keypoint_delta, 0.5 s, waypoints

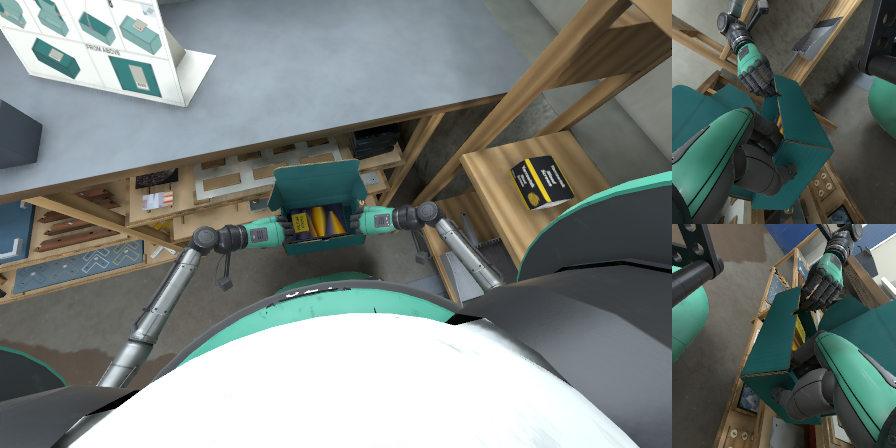R 101 653 208, -20 95 24, -98 -18 -13, 4, tips 14 35 123, 20 53 126, 4 55 126, -12 57 119, -27 55 109. L -129 643 176, 22 93 30, -96 25 -10, 5, tips 15 -34 123, 21 -55 123, 4 -54 126, -12 -55 122, -27 -55 109. Base. Head -12 62. Camera 1231, 3 95 32, 100 -3 0

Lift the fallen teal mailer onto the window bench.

R491395522495502487504504487t504524490i500489496m500494497r500496498l500500500 L493394512506502490497504491t502477491i499505497m501509495r501510495l500500500 B500500500
